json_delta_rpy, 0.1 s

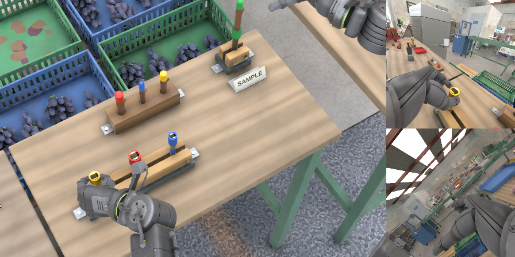R 520 -187 451, 73 68 -5, 68 -73 1, 81, tips 13 -10 103, 18 89 104, 3 90 105, -11 90 102, -24 88 86. L 624 186 123, 58 -48 -66, -64 -77 0, 9, tips 14 -24 104, 14 -53 106, 5 -37 53, -9 -35 47, -18 -35 43. Camera 149 473 1238, 31 -39 -87, -76 -65 2

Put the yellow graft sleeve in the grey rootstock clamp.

{"left": {"position": {"x": -0.1, "y": 0.1, "z": 1.6}, "grip": 0.00, "thumb": {"thumb_x": -0.4, "thumb_y": 4.1, "thumb_z": 1.0}, "index": {"index_x": -0.7, "index_y": -4.3, "index_z": 1.2}}}
